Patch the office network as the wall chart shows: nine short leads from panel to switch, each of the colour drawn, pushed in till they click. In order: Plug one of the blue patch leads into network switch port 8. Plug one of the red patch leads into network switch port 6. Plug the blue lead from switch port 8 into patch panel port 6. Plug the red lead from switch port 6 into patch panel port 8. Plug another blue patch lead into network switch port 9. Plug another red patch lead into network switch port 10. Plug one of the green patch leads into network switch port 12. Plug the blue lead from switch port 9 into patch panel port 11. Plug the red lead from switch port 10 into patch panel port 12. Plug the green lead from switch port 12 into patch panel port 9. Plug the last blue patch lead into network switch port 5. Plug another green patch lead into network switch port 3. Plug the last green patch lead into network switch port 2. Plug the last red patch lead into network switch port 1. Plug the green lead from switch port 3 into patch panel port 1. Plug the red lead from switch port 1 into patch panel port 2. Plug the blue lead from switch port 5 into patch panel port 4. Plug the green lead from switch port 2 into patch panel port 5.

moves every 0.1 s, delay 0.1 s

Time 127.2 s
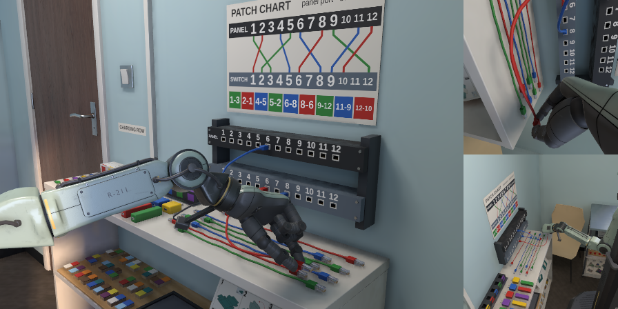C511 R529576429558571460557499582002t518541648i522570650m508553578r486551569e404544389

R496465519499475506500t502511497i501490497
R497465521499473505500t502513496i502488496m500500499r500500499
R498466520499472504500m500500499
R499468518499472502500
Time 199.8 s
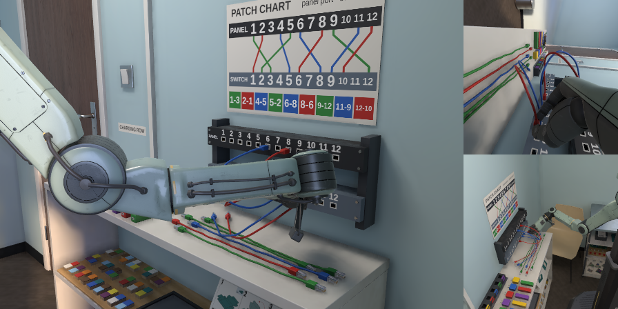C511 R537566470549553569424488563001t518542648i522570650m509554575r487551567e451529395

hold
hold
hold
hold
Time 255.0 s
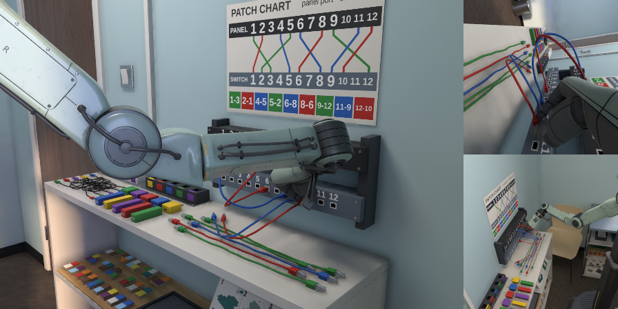C511 R543566476543571556427491568001t518541649i522569650m509554576r487551568e461519402

R502500502
R503500503
R504500504
R504500504
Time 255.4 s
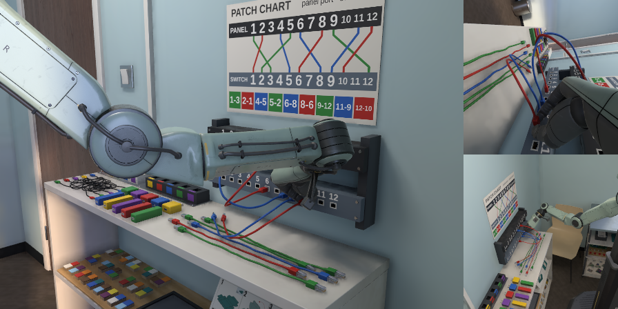C511 R543566476543571556427491568001t518541648i522569650m509554576r487551568e462519403

R504500504
hold
R503500503
hold
hold
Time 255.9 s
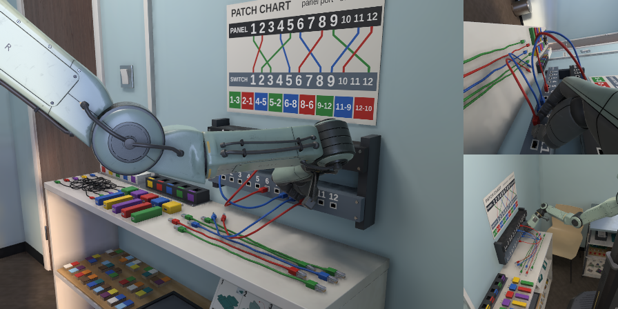C511 R543566477543571556427491568001t519541648i522569650m509554576r487551568e462518403

R502500501t501507498i501494498
R500500499500500499500t499500500i500499500
R498501497502496496500t500499500i500501500
R496502494504492493500
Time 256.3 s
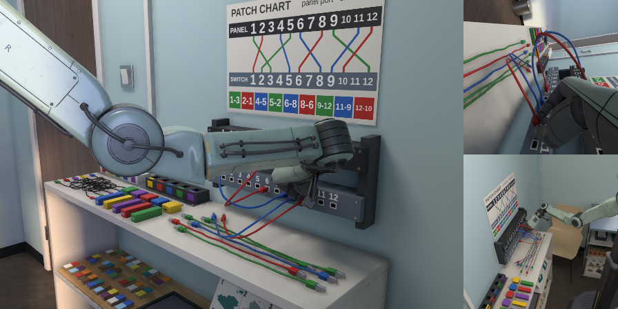C511 R543566476543569558425492566003t518539649i521570650m509554576r487551568e462519402

R494503491505490492500t501500500i500501500
R492503490506489491500t501499500i500501500
R493502491506489491500t501497500i500503500
R495502493505491492500
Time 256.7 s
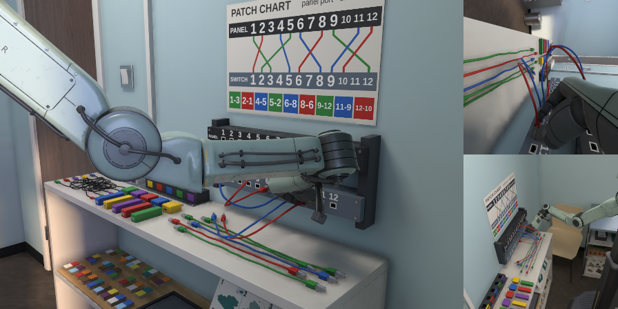C511 R540567473541558570415498552006t519538649i521571650m509554576r487551568e461519399

R498500497503495495500t500499500i499503500m500500502r500499502
Ri499502500m500499506r500498506
R500500500m500496507r500497508
Ri500501500m499500506r500498508
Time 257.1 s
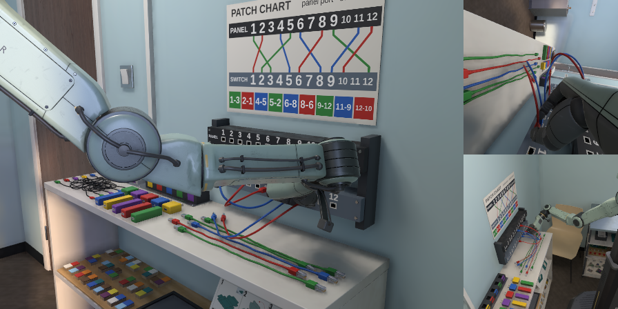C511 R539567472541554573413500548008t519537649i521575650m509552581r487549573e462519399

Rt500502500i500498500m499500509r500499507
Rt501505500i501495500r500500504
hold
Rt500504500i500495500
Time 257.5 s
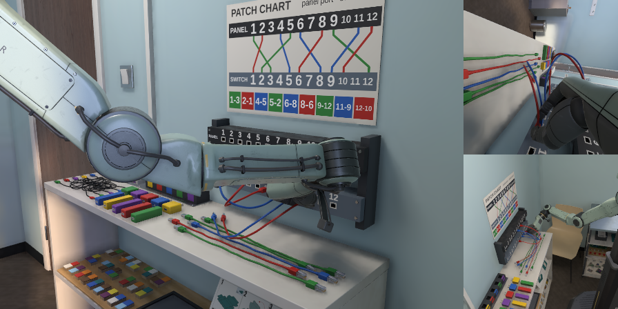C511 R540567472541554573413500549002t519540649i522571650m508552589r487548580e462519399

Rt500504500i500495500
Rt500499500i500495500
Rt501508498i502491498m500500499
Rt502524491i504476490m500500497r500500497
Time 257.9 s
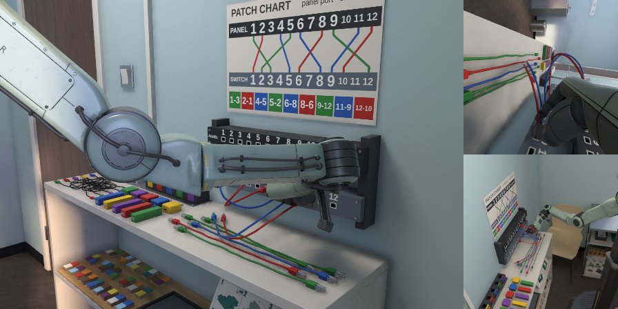C511 R539567472541554573413500549000t520541649i522567651m508552590r487548580e462519399

Rt504538484i507465482m500500496r500500496
Rt505541481i508463479m500500496
R499500500500499500500m500500496r500500496
Rm500500496
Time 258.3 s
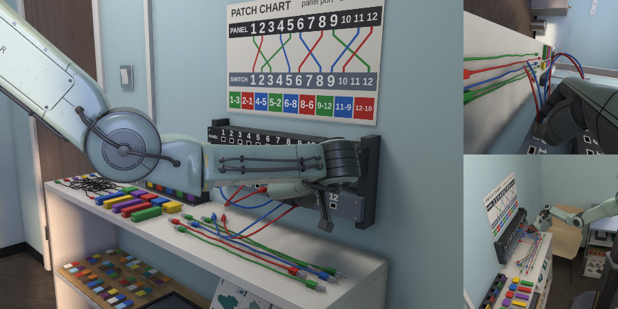C511 R540567472541554573413500549000t521546648i522564650m508552585r487548575e462519399

R499500502m500500496r500500497
R500500504m500500496r500501497
R502500505
R504500508i507464480m500500496r500501497
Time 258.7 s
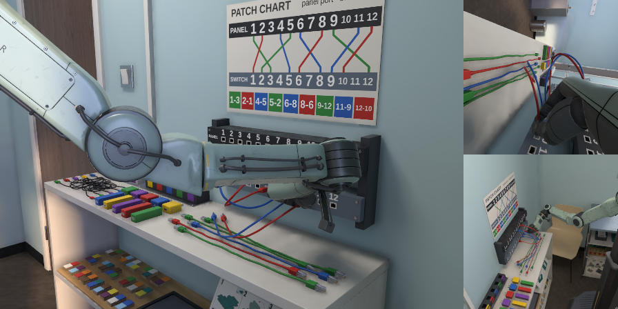C511 R540567472541555573413500549000t522547648i522565650m508553580r487549571e462519399

R506500511
R509500513i507464480m500501497r500501497
R510500515
R511500515
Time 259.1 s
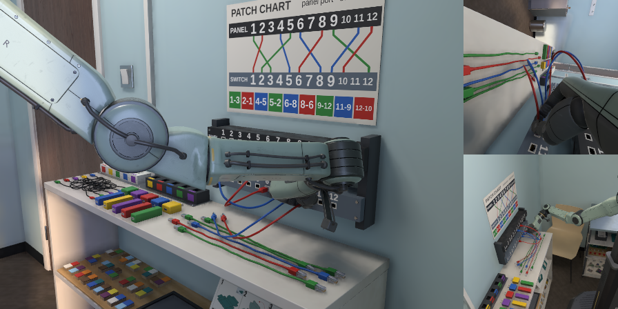C511 R541567473540555573413500549000t523550646i523566650m508553576r487550568e465516400

R512500517r500502499
R512501518
hold
hold
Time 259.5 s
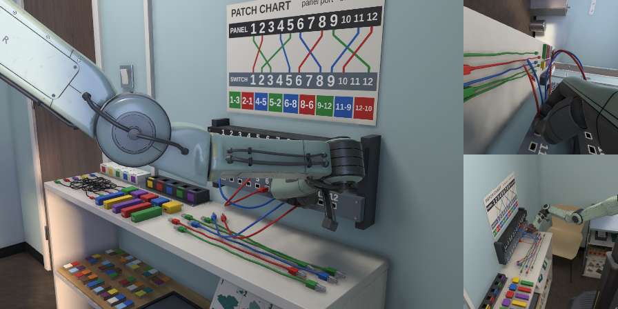C511 R542567473540555573413500549000t524551646i523567650m508554576r487552567e466514400

R506501509t501530486
R501500502500500500500t499520491i504472486m500500502r500498503
R500499500t497501499i500492496m500499509r500497508
R499498500t496488502i498507500m500499507r500498507
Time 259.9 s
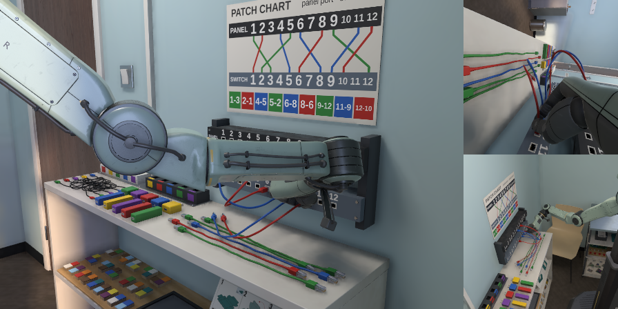C511 R541567473541556572413500549000t523550647i523566650m508553579r487550570e463518399

R497492497501499499500t496485502i498510500m500499510r500498508
R496486492t496485502i498511500r500499506
R496485486498502500500i499506500
R497486483496507502500t500498500i500501500m500500502
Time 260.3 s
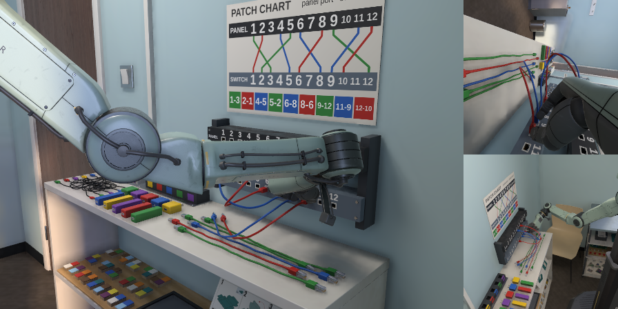C511 R540562469542556571413501550011t519535649i521577650m508552589r487548579e460521397

R497490483493513504500t500502500
R499497484490519506500
R499505486489525507500t500502500
R500511487488531507500
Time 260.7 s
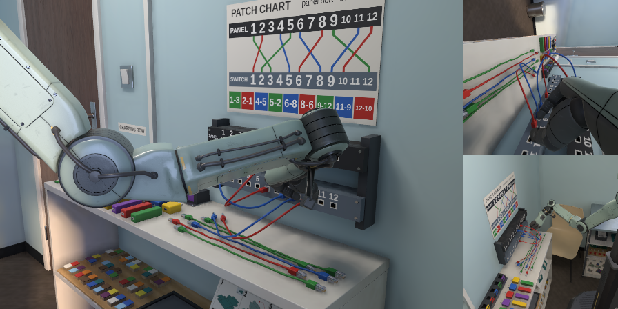C511 R540561461554569549431503572008t519537649i521576650m508552590r487548580e450530395

R501515487489536506500
R501517486492538504500
R501518485494538502500
R502517485496537499500
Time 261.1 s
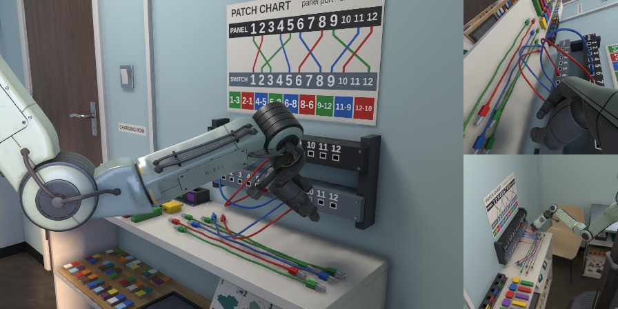C511 R541569453563577506479510597008t519537648i521576650m508552590r487548580e435538396

R502517485498534497500
R502517485500531494500
R503516485500529493500
R503516487500526492500
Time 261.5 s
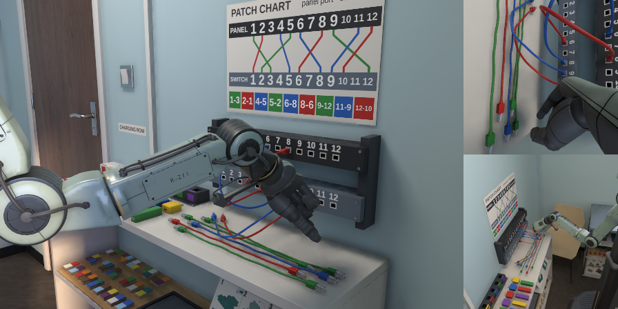C511 R542575444563573474527511596008t519537648i521576650m508552590r487548580e424543396

R503516491501522490500
R503516492501520489500
R503516496500517490500
R502516501500512490500
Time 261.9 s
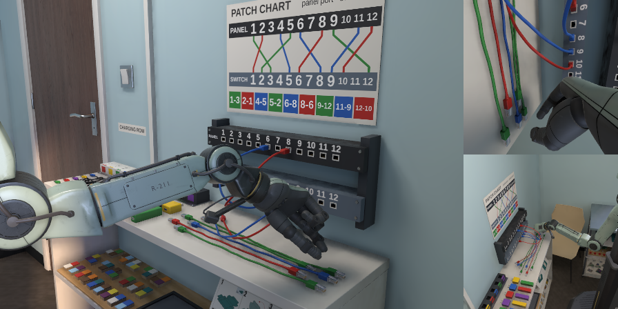C511 R544581440562565456556503583008t519537648i521576650m508552590r487548580e419544398

R502516505500510489500
R503515510499508490500
R506513517499505492500
R506510519500503494500
